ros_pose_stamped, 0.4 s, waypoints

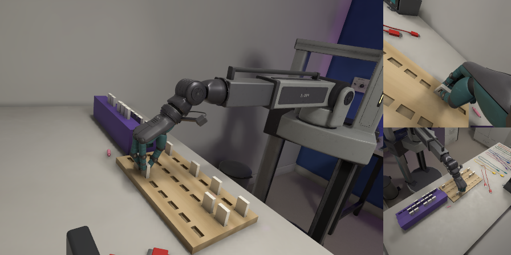R 744 -297 872, 4 -2 -100, 95 -31 4, 5, tips 15 39 122, 23 59 122, 6 58 122, -8 29 71, -16 30 61. Base. Camera 1192 92 1200, -81 -49 -33, -56 81 17
pose: {position: {x: 0.7444, y: -0.2969, z: 0.8717}, orientation: {x: 0.809, y: 0.587, z: 0.011, w: 0.017}}
gripper: {position: 0.0051}
thumb: {thumb_x: 0.0151, thumb_y: 0.0386, thumb_z: 0.1216}
index: {index_x: 0.0233, index_y: 0.0588, index_z: 0.1221}
middle: {middle_x: 0.0061, middle_y: 0.0585, middle_z: 0.1224}
ring: {ring_x: -0.0080, ring_y: 0.0293, ring_z: 0.0706}
little: {little_x: -0.0164, little_y: 0.0299, little_z: 0.0612}
base: {forward: 0.0000, left: 0.0000, turn_left: 0.000}

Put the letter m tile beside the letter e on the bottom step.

pose: {position: {x: 0.7435, y: -0.2984, z: 0.9216}, orientation: {x: 0.809, y: 0.587, z: 0.011, w: 0.017}}
gripper: {position: 0.0000}
thumb: {thumb_x: 0.0167, thumb_y: 0.0542, thumb_z: 0.1148}
index: {index_x: 0.0223, index_y: 0.0508, index_z: 0.1201}
middle: {middle_x: 0.0056, middle_y: 0.0501, middle_z: 0.1186}
ring: {ring_x: -0.0080, ring_y: 0.0280, ring_z: 0.0654}
little: {little_x: -0.0157, little_y: 0.0308, little_z: 0.0582}
